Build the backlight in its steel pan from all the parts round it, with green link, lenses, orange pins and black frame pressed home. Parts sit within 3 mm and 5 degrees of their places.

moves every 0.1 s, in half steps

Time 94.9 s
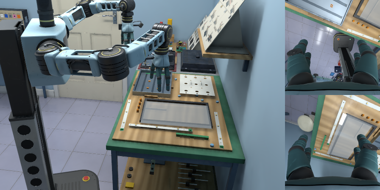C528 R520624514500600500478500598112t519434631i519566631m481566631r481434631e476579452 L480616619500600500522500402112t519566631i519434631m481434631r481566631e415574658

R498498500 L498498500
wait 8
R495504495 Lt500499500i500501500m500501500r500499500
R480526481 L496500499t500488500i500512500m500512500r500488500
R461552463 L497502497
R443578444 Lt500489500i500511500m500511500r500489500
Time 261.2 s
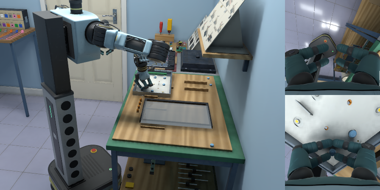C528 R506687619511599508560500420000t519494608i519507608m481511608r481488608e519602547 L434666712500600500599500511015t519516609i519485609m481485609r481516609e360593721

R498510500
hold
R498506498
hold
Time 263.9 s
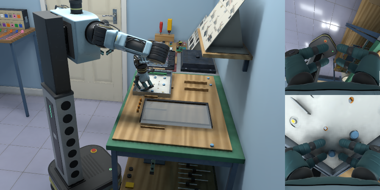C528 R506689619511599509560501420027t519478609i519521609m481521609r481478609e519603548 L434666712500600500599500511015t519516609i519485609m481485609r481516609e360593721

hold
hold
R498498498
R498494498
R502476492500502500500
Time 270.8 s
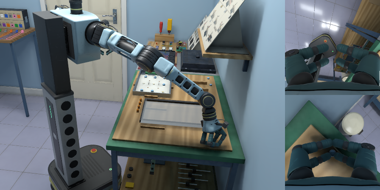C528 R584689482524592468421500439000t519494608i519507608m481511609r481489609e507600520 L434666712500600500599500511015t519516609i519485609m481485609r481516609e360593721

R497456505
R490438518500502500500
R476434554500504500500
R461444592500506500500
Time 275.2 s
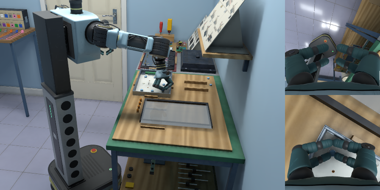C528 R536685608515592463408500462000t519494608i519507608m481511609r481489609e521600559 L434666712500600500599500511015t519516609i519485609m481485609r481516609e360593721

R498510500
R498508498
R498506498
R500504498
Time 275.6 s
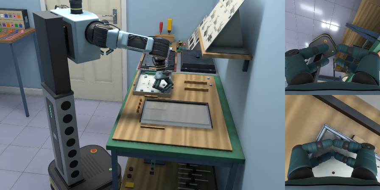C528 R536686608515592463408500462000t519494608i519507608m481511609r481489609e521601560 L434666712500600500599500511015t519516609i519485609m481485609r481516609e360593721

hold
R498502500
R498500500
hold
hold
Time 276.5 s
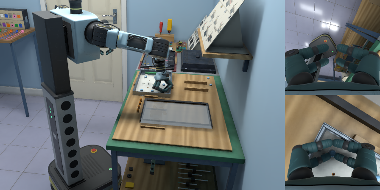C528 R536688608516592464408501462000t519494608i519507608m481511608r481489608e521602561 L434665712500600500599500511015t519516609i519485609m481485609r481516609e360593721

R500526498
R500522498
R502502500500500500500
Rt500499500i500500499m500497502
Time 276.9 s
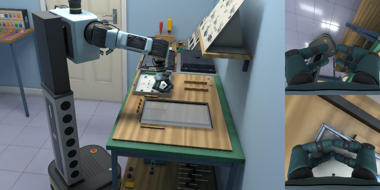C528 R536688608515592465408501462000t519494608i519507608m481512607r481489607e521602560 L434666712500600500599500511015t519516609i519485609m481485609r481516609e361593721

Rt500498501i500501501r500502502
R500504498t500497501i500502501m500497502
Ri500502501r500501501
hold
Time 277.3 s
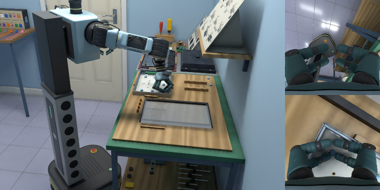C528 R536688608515592465408501462002t519491609i519509609m481512609r481489609e521602560 L434666712500600500599500511015t519516609i519485609m481485609r481516609e360593721

Rt500494500i500506500m500502501r500496501 Lt500502500i500498500m500498500r500502500
Rt500487500i500513500m500511501r500487501
Rm500514501r500485501 Li500498500
Ri500509500m500513501r500488500
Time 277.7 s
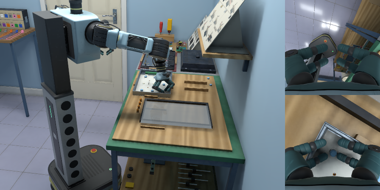C528 R536688608515592465408501462024t519479609i519520609m481519608r481480609e521602560 L434666712500600500599500511018t519517609i519483609m481483609r481517609e360593721

Rm500511501r500492500
Rm500508501r500495500
hold
R498498498 L498500498
R497492495500500500500m500504502r500498501 L497498497
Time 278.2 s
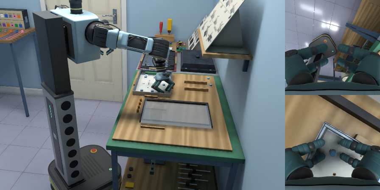C528 R536688608515592464408501462028t519478609i519522609m481524608r481476609e521602560 L434666712500600500599500511019t519518609i519483609m481483609r481517609e360593721

R489472487507500504500r500499501
R475446476519500508500m500502501r500501500 L497498497
R454422459534500514500m500498500r500502500
R436406445545500520500
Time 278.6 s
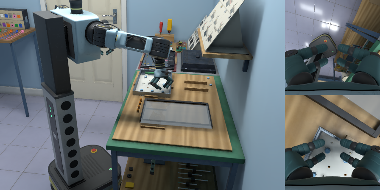C528 R532679604511596476408501462028t519478609i519522609m481525610r481476609e521598550 L434666712500600500599500511019t519518609i519483609m481483609r481517609e360593721

R433406444547500521500m500497499
R438418449543500520500r500501500
R458446466528500514500
R477472483
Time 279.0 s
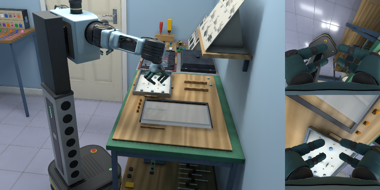C528 R522667597502600498408501462028t519478609i519522609m481523609r481477609e512592526 L434665712500600500599500511019t519518609i519483609m481483609r481517609e360593721

hold
hold
hold
hold
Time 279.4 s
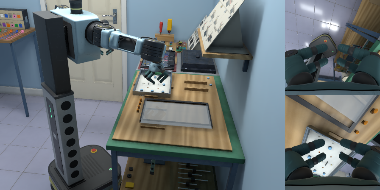C528 R522666597500600499408500462028t519478609i519522609m481523609r481477609e511592524 L434666712500600500599500511019t519518609i519483609m481483609r481517609e360593721

hold
hold
B500501497
B500503492
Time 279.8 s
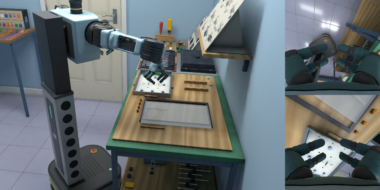C528 R522666597500600499407500462028t519478609i519522609m481523609r481477609e511592524 L434665712500600500599500511019t519518609i519483609m481483609r481517609e360593721

B499506486
B499509480
B499512473
B499515467
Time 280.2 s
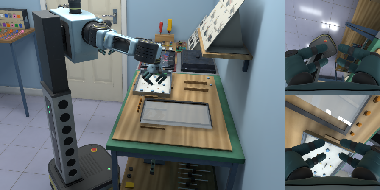C528 R519666592500600499405500468028t519478609i519522609m481523609r481477609e504592521 L439665713500600500600500504019t519518609i519483609m481483609r481517609e365593726

B498517461
B498520456
B498522450
B499524445
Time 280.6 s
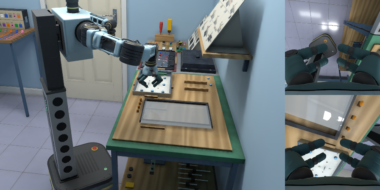C528 R511666583500600499402500481028t519478609i519522609m481523609r481477609e489592515 L448665714500600500600500491019t519518609i519483609m481483609r481517609e375593736

B499526440
B499529435
B498531431
B498532427
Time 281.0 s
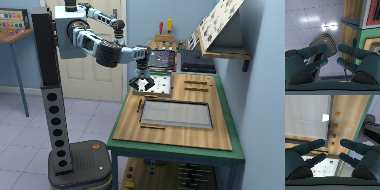C528 R499666573500600499400500500028t519478609i519522609m481523609r481477609e465592510 L462666713500600500596500473019t519518609i519483609m481483609r481517609e394593748

B498533424
B499535420
B499537418
B499538415
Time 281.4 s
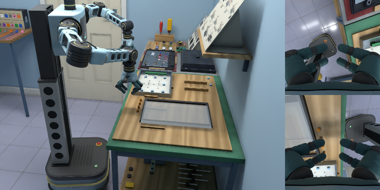C528 R482666563499600499403500523028t519478609i519522609m481523609r481477609e435592510 L478665708500600500587500451019t519518609i519483609m481483609r481517609e419593757

B498538413
B498539412
B498539411
B499540410
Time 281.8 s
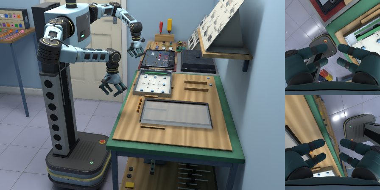C528 R460666558499600499412500547028t519478609i519522609m481523609r481477609e402592518 L493665699500600500572500431019t519518609i519483609m481483609r481517609e449593761

B499540410
B499540410
B499539411
B499538412
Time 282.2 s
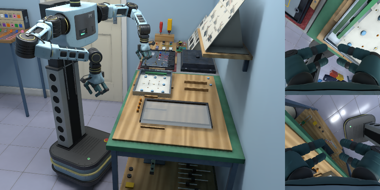C528 R439666558499600499427500568028t519478609i519522609m481523609r481477609e372592534 L507666686500600500552500414019t519518609i519483609m481483609r481517609e480593757

B498538414
B498537416
B498536419
B499534422
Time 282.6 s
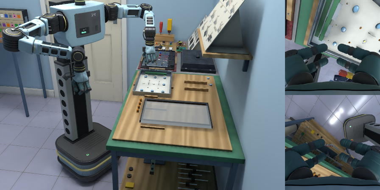C528 R419666563499600500445500584028t519478609i519522609m481523609r481477609e348592556 L515665671500600500530500405019t519518609i519483609m481483609r481517609e507593747

B499533425
B499532428
B498530432
B498528437
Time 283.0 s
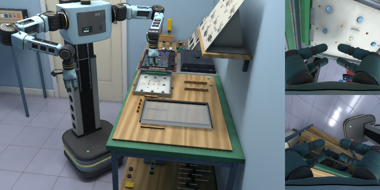C528 R404666571499600500463500593028t519478609i519522609m481523609r481477609e332592579 L520666657500600500510500400019t519518609i519483609m481483609r481517609e527593732

B498525442
B499523447
B499521452
B499519458
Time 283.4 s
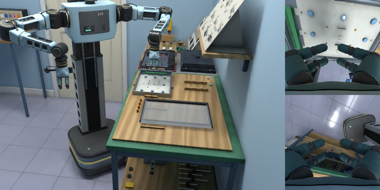C528 R393666578499600500477500597028t519478609i519522609m481523609r481477609e324592598 L521666646500600500495500400019t519518609i519483609m481483609r481517609e540593719

B498516464
B499513470
B499511475
B499508481
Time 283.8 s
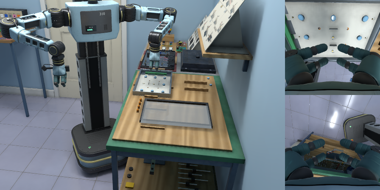C528 R388666583499600500486500599028t519478609i519522609m481523609r481477609e321592610 L521666640500600500487500401019t519518609i519483609m481483609r481517609e547593710

B499505488
B500502495
hold
hold
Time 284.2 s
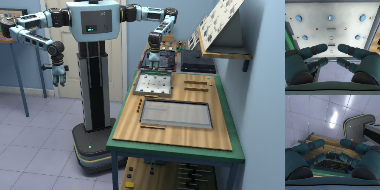C528 R387666584499600500487500599028t519478609i519522609m481523609r481477609e320592613 L521666639500600500485500401019t519518609i519483609m481483609r481517609e549593708

L536504514503492497500
L574508527506482493500
L614512540507474489500
L633514546507470485500
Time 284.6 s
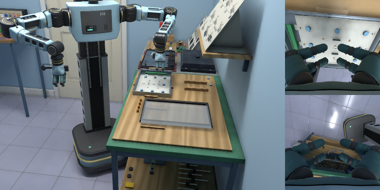C528 R387666584499600500487500599028t519478609i519522609m481523609r481477609e320592613 L534667643504600503495503400019t519518609i519483609m481483609r481517609e548592713

L645516549508468483500
L649516550508466481500
L649516550508466481500
L649516550506466481500
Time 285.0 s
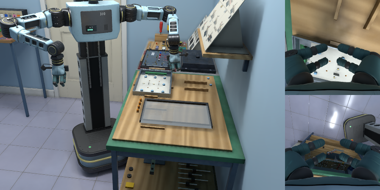C528 R387666584499600500487500599028t519478609i519522609m481523609r481477609e320592613 L559670652512599509515508401019t519518609i519483609m481483609r481517609e547591719

L649516550506466481500
L649516550505466479500
L649516550505468479500
L649516550505468479500
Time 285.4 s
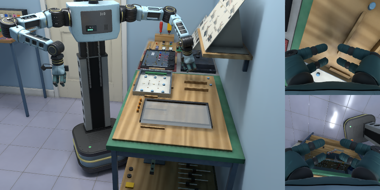C528 R387666584499600500487500599028t519478609i519522609m481523609r481477609e320592613 L584673660519597515535508407019t519518609i519483609m481483609r481517609e547592719

L649516550503468478500
L649516550503468476500e506512454
L647518547501468476500e505516440
L639522545501470476500
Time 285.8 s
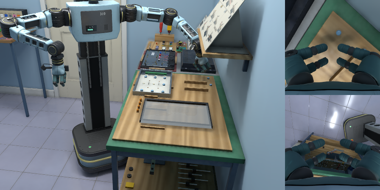C528 R387666584499600500487500599028t519478609i519522609m481523609r481477609e320592613 L609676669526594522553505415019t519518609i519483609m481483609r481517609e548594712

L613536535500476480500
L578546526500484484500
L542540513
hold
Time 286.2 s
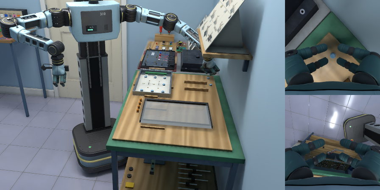C528 R388666584499600500487500599028t519478609i519522609m481523609r481477609e320592613 L623683673531592525561501420019t519518609i519483609m481483609r481517609e548600700

hold
hold
L498498502500500498500
hold
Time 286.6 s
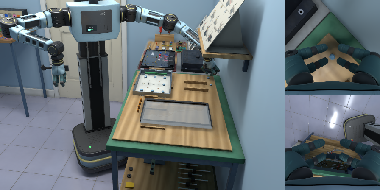C528 R387666584499600500487500599028t519478609i519522609m481523609r481477609e320592613 L623683673532591525561500420019t519518609i519483609m481483609r481517609e547601699

hold
hold
L496508501
L496518501
L494528499
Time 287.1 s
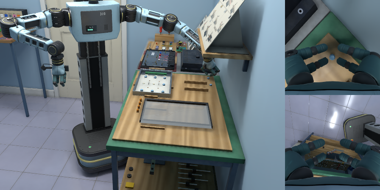C528 R387666584499600500487500599028t519478609i519522609m481523609r481477609e320592613 L623685673532591525561500420019t519518609i519483609m481483609r481517609e547602698

L496528499
L496520499
hold
hold
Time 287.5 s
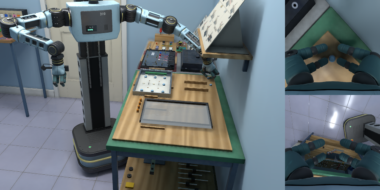C528 R387666584499600500487500599028t519478609i519522609m481523609r481477609e320592613 L623689673532591525561500420019t519518609i519483609m481483609r481517609e547604696

hold
L498500502t500495500i500505500m500505500r500495500
L498502502
Lt500495500i500505500m500505500r500495500
Lt500495500i500505500m500505500r500495500
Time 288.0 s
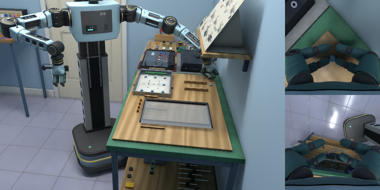C528 R387666584499600500487500599028t519478609i519522609m481523609r481477609e320592613 L623689673533591525561500420010t519513609i519487609m481487609r481513609e546605696

Lt500495500i500505500m500500499r500500499
Lt500495500i500505500
Lt500495500i500505500m500500499r500500499
Lt500496500i500505500
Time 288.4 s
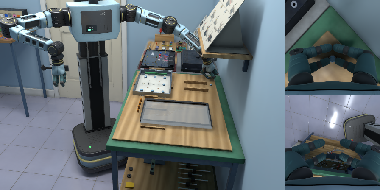C528 R387666584499600500487500599028t519478609i519522609m481523609r481477609e320592613 L623689673532591525561500420000t519507609i519492609m481487609r481513609e546605696

Lt500500499i500501499m500503499r500497499
Li500501498
hold
Lt500497498i500503497m500505498r500495498
L498496502i500504498
L498492502t500497499
